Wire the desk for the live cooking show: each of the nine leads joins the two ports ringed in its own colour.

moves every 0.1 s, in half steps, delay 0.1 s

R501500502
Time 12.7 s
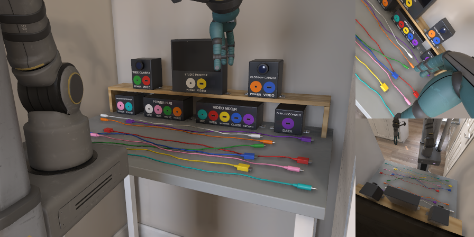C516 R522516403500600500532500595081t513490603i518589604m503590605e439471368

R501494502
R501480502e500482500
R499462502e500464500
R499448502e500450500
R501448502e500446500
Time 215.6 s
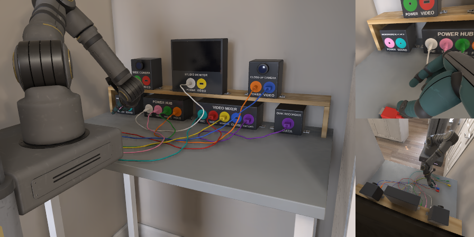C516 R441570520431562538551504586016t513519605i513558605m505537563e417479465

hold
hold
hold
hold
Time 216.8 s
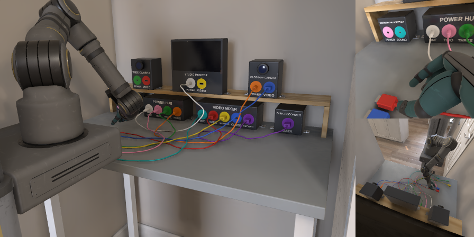C516 R441581519431561538551504586016t513519605i513558605m505537563e419489470

hold
hold
R502500501
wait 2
R487518509t500502500i500499500
R475536516500498500500t501513497i502488497m500500498
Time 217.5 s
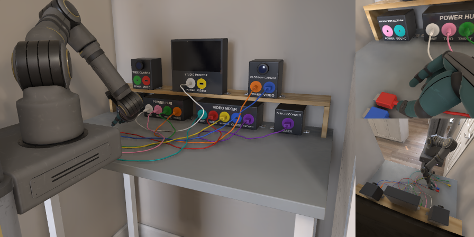C516 R441581519431561538551504586016t513519605i513558605m505537563e418489470

R472544519t500503500i500498500m500500499
R477538514t501510498i501491498
R485526508t502521492i503481492m500500498
R490516506t500503499i500497499m500500501
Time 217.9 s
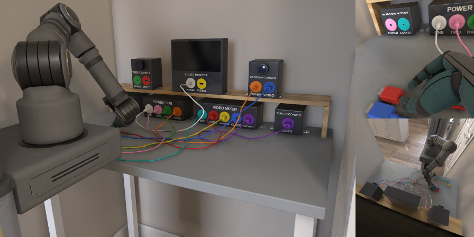C516 R437587522431561537550504587006t513526604i513552604m505537562e418493472

Rt499491503i498510503
Rt499488503
Rt499490502
Rt499496501
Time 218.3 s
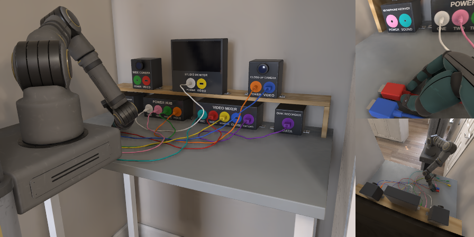C516 R435589523431561537550504587007t513525604i513553605m505537563e417495472

Rt500499500
hold
Ri499503500
hold
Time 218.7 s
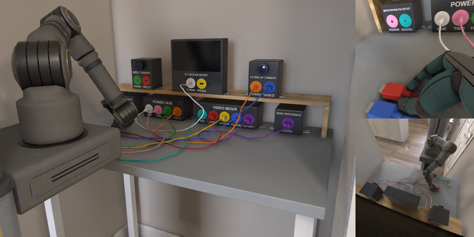C516 R435589523431561537550503587010t513523604i513554605m505537563e417495472

Rt500505500i500497500
hold
hold
Rt500504500i500496500
Rt500504500i500496500
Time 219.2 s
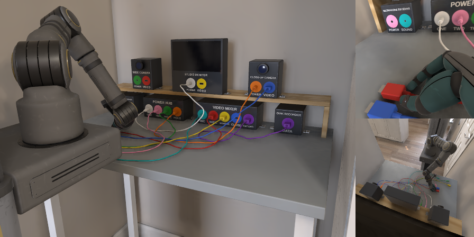C516 R435589523431561538550503587004t513528604i513551605m505537563e417495472

Rt500504500i500496500
Rt500504500i501495500
Rt500504500i501495500
Rt500501499i500498499
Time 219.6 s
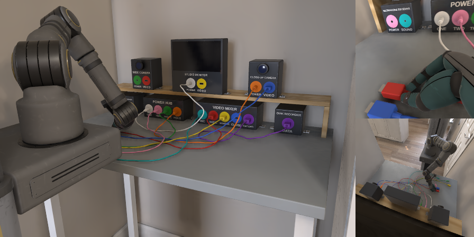C516 R435589523431561537550504587000t513532605i514548606m505537563e417495472

Rt500505498i501494498m500500498
Rt500509497i501491497m500500497
Rt500507498i501494498
R503498503t500506499m500500497
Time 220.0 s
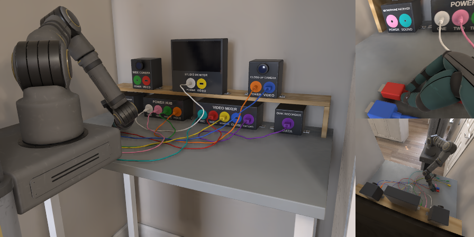C516 R435589523431561537550504587000t513532604i514547606m505537560e417495472

R506494508
R510492517m500500498
R516494525e501504502
R516498525
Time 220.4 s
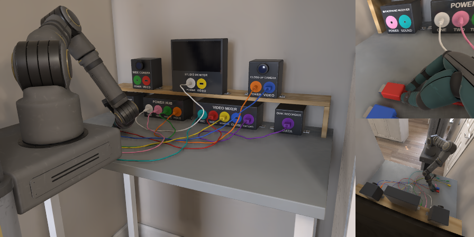C516 R436588524430561537550504587000t513532605i514547605m506537558e418494472

R512504518
hold
hold
R502500501
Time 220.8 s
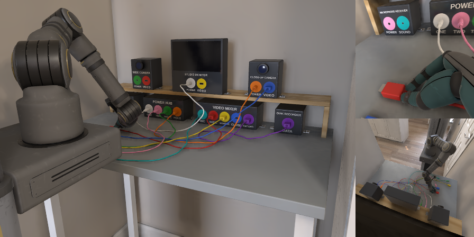C516 R438589527431561537550504587000t513532605i514547605m506537558e418496473

hold
hold
Rt500504499i500496499
Rt500498499i500502500m500499502
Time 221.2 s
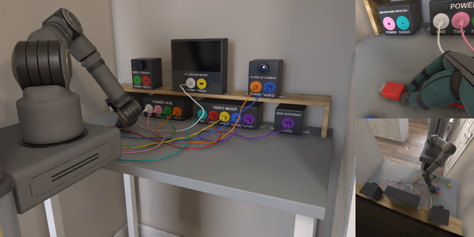C516 R438589527431561537550504587000t513532605i514547606m506537558e418496473

Rt500490500i499509500m500500502
Rt500488500i499511500
Rt500490500i499510500m500500502
Ri500505500
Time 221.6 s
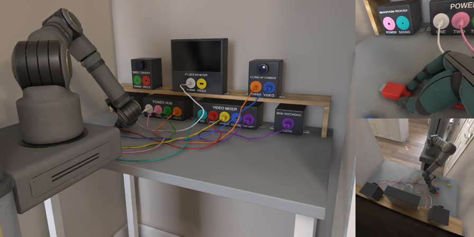C516 R438589527431561537550504587013t513522605i513557605m506537560e418496473

Ri500503500m500500502
hold
Rm500500501
hold
R502492499i499500500
R505478497
R512468495500498500500
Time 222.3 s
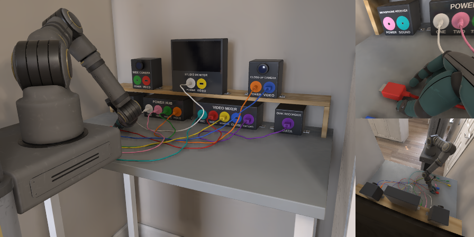C516 R438588527431562537550504587016t513519605i513559605m506537562e418495473

R524464490500494500500i500499500
R529468485500492500500
R529474485500492500500
R522482489
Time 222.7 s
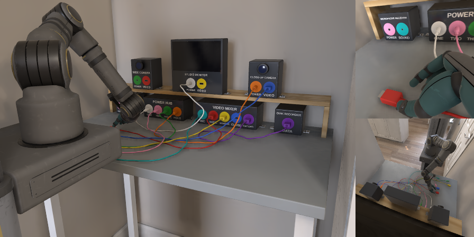C516 R440584526430562536548503588016t513519605i512559605m506537562e420492472

R514488494
R509494498500498500500
hold
hold
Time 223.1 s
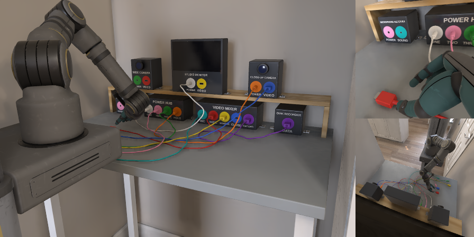C516 R443581525429562534546503589016t513519605i512559605m506537562e422491472

hold
R486510506499504502500e485508502
R470522512499506502500
R460532518500510500500
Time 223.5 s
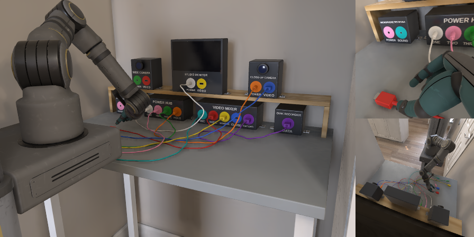C516 R443581525429562534546503589016t513519605i512559605m506537562e421491472

R460532518500510500500
R468528516
R478524511500504500500
R488518507
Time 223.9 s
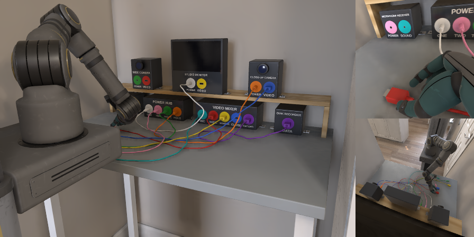C516 R436587528431561538550504586016t513519605i512559605m506537562e417494472

R493510504
hold
hold
hold
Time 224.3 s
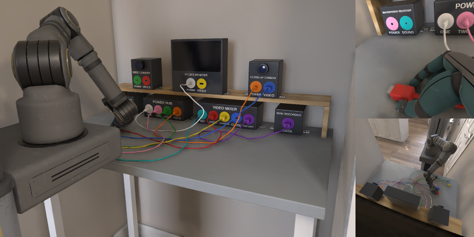C516 R434589529431561538551504586016t513519605i513559605m506537562e417495473

Rt500505500i500494500
hold
Rt500505500i501494500
Rt500505500i501493500
Rt500505499i501493498
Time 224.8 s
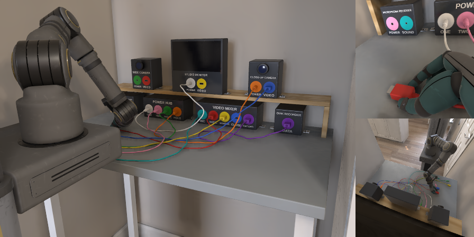C516 R434589529431562538551504586010t513523605i513554606m506537562e417495473

Rt501515495i502483494m500500498
Rt502523491i504477489m500500497
Rt501516494i502485494
R502498501t501512496i502489496m500500497
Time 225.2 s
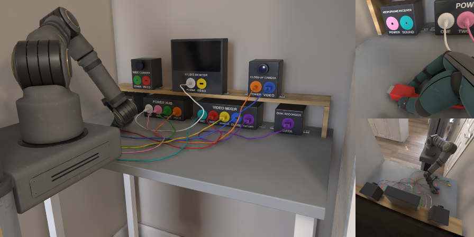C516 R434589529431562538551504586008t513524604i513552605m506537560e417495473

R502494501
R502486501m500500497
R502474501
R500468500
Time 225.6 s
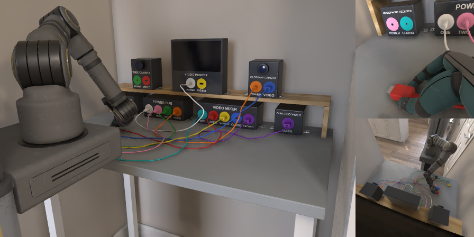C516 R434587529431562538551504586008t513524604i513553605m506537556e417494472

R500470500m500500498e493478490
R502478499e492486492
R502484499
Rm500501498
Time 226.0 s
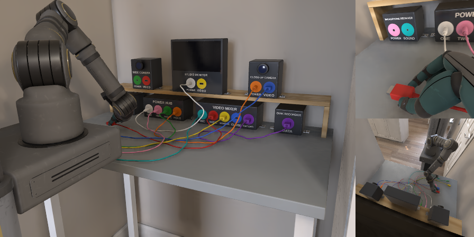C516 R434583529431562538551504586008t513524604i513553605m506537555e416491470

hold
hold
hold
R497476518500516500500
R492452535500532500500
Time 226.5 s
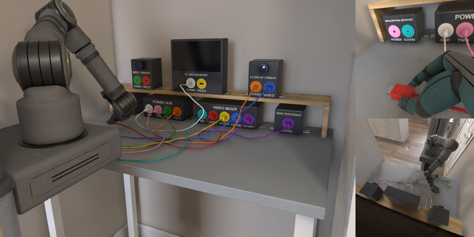C516 R434582530432562539552504585009t513524604i513553605m506538553e415489470

R484434548500544500500
R483430551502548501500
R483430553500548500500e452450449
R483428553500548500500t501513497i502487496
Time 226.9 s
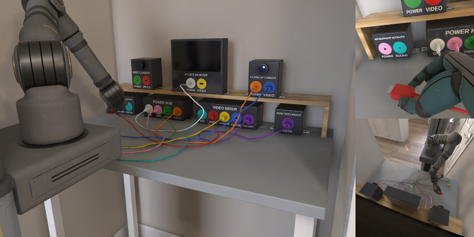C516 R433573537442562554570503571009t513524604i513553605m506538553e411481464

R485430552500550500500t501516495i502485494
R488432549502550501500t502518494i503482493
R495438546502550501500t502521493i504480492
R501444542500548500500t502523491i504478490
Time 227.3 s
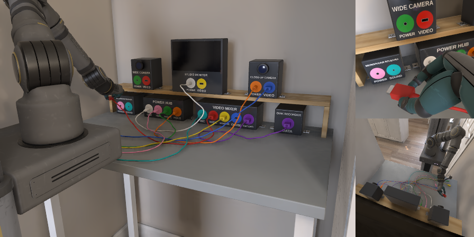C516 R431560548462562569589503546008t513524604i515552605m506538553e400476455

R508452538500548500500t503525490i503475489
R515456533500548500500i500475488
R525462528502548499500t506524490
R533466524502548499500
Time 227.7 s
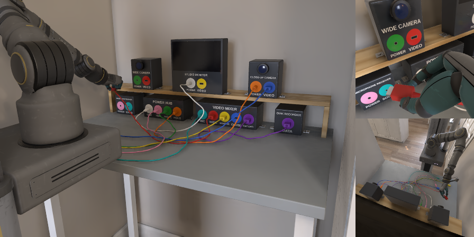C516 R433554553480562576597504523008t511525604i514552605m506538553e390481451

R541474518502550499500
R548480516502550499500t504522492i503478491e469602514
R553486511501550498500t504523490i504476489e491590524
R560488509501548498500t503522491i503478490e509576534
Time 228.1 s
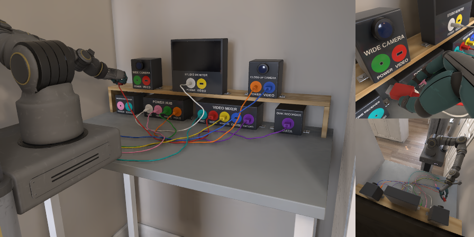C516 R442549557505561579600503491008t513525604i515553605m506538553e379502452

R562490507500548500500t502514495i500485494m500500499
R562492507500548500500t502510497i502489496
R561496513500544500500
R557500520501538498500t501511497
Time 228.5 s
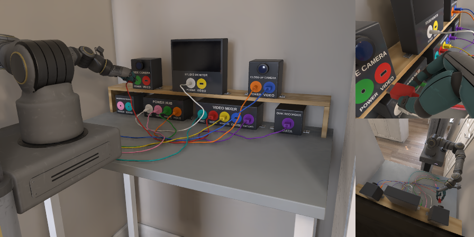C516 R451548558524561575595503467009t515524604i513553605m506538552e382510457

R545506525501526498500
R532508526
R519508520
R513506514
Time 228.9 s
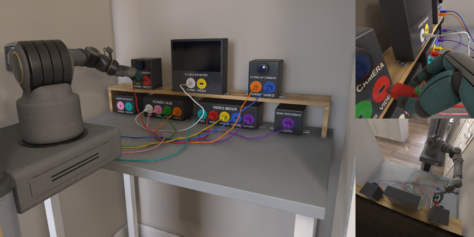C516 R459549562535561571589502454009t515524604i513552605m506538552e392516466

hold
hold
hold
hold
R503500503493496504500
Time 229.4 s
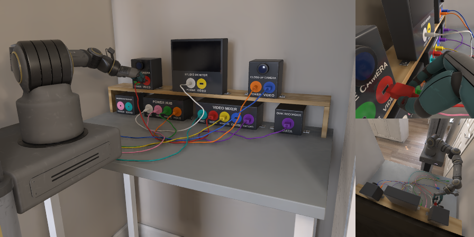C516 R459549563535561571589502454009t515524604i513552605m506538552e393516467

R506500508486494506500
R507500510486494504500
R510500509
R507500510496498501500t499512497
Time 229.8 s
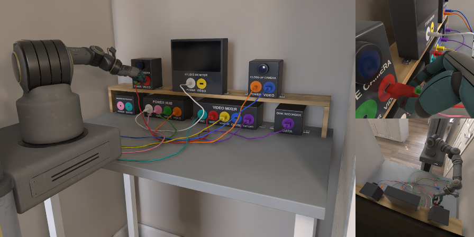C516 R460550564532566568590501456009t515524604i513552605m506538552e396514468

R507498510
hold
Rt502514496i502486496
Rt503516495i503483494m500500501
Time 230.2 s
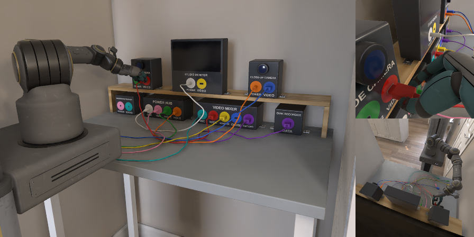C516 R460549565531567567590501457008t512525604i513553605m506538552e397514469

Rt503519494i503480493
Rt503521492i504478491
Rt504523491i505475489
R503502505t505529487i506470485
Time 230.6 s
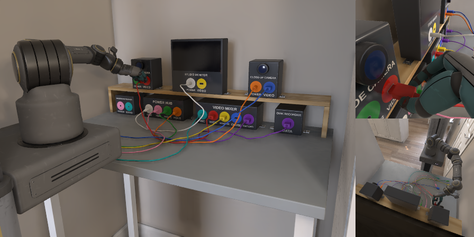C516 R460549565531567567590501457008t512526604i513553605m506538553e397514469

R502502507t505530486i507469483
R504502509i507468483
R503502513
hold
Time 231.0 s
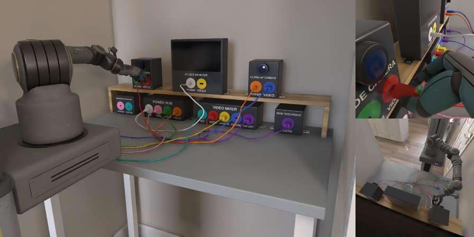C516 R460550566532567567590501456007t512526604i513553605m506538553e398515470

hold
hold
hold
hold
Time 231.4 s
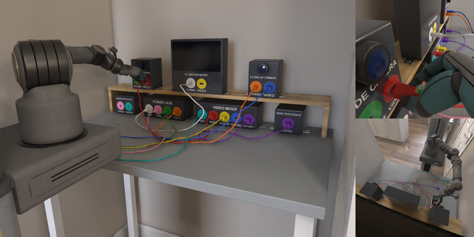C516 R460550566532567567590501456007t512526604i513553605m506538553e399515470

R503500513
R506498516
R507498519
R507500521
hold
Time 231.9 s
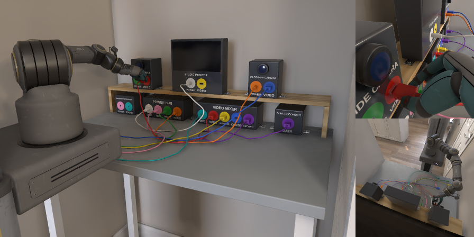C516 R461549567532567567590501456007t511527604i513553605m506538553e400515470

R505504518
R505502512t505530486
R502500507
R503500505
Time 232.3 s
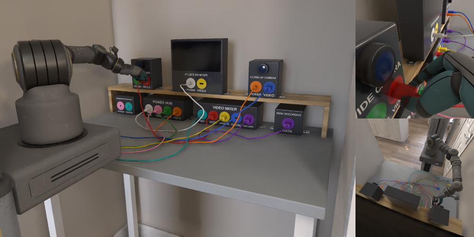C516 R461549567532567567590501456007t511527604i513553605m506538553e401515471

R501500502
hold
hold
hold
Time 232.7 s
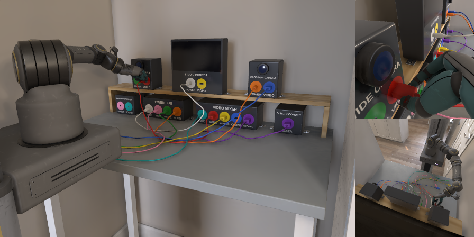C516 R461549567532567567590501456007t512526604i513553605m506538553e400515471

hold
Rt502516495i503482494
Rt499500500i500499500
Rt500499500i500501500
Rt500499500i500501500
Rt500498500i500501500
Rt500497500i500502500
Rt501495500i500504499m500499503
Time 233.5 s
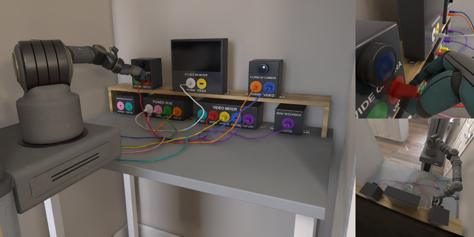C516 R461549568531567567590501457011t511524604i512556606m506538553e400515471

Rm500500505
hold
Ri501500500m499500505
R502498499m499499504
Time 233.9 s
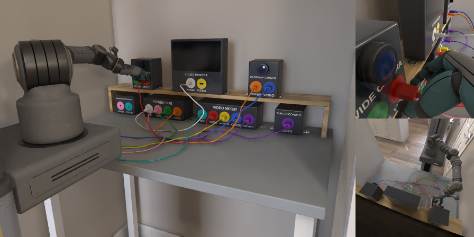C516 R461549568531567567590501457017t512520604i512560605m506538558e400515471

R501496496m500499504
R499496496i500499500m500500502
R499494496
R494480486m500500501
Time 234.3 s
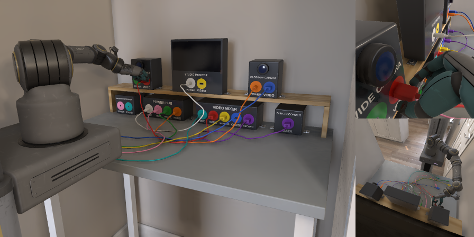C516 R461549568531567567590501457016t512519604i513560605m505536562e400514471

R486454467
R473440442
R458442420
R449458400
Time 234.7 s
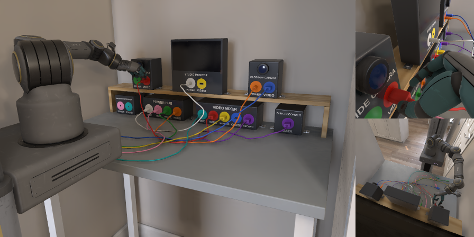C516 R459543563531567567590501457016t512519604i513559605m505536562e394510467

R441474386500502500500
R444486389e414482401
R454492404e433496414
R469496433e457496438
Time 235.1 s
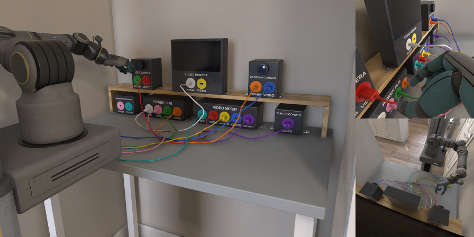C516 R449538546531567568590501457016t512519604i513559605m505536562e378504452

R482498462e477500464
R493500481
hold
hold
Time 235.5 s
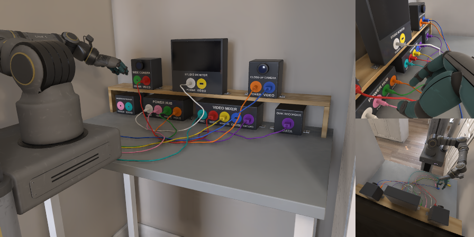C516 R445537537532567568590501457016t512519604i513559605m505536562e373504444

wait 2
R506494502499498498500
R513482506494490490500
R524464509489480478500e502484499
R535444514481468465500e505474497
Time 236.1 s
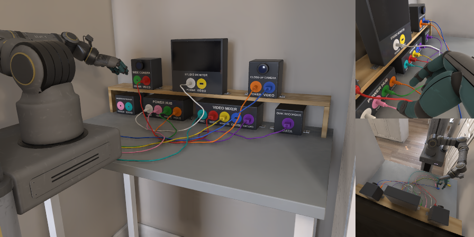C516 R446536537532567567591498459016t512519604i513559605m505536562e373503444

R545426517472456453500e505468495
R548412520461446439500e509460496
R550406520448436425500e512456495
R546410519437428414500e515448492
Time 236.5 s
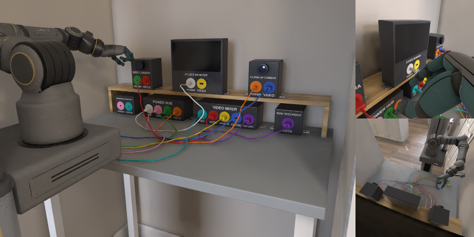C516 R453524540534569564593466487016t512519604i513559605m505536562e374497444

R539422515427420405500
R528444510417414398500
R515470500410408393500
R499502489407400395500
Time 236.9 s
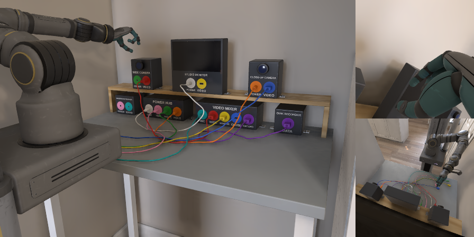C516 R459511543547572551555431547016t512519604i513559605m505536562e378486442

R482534474408392397500
R464560457414384407500e537440486
R450580436421380418500e542440485
R434590417432376431500e545440481
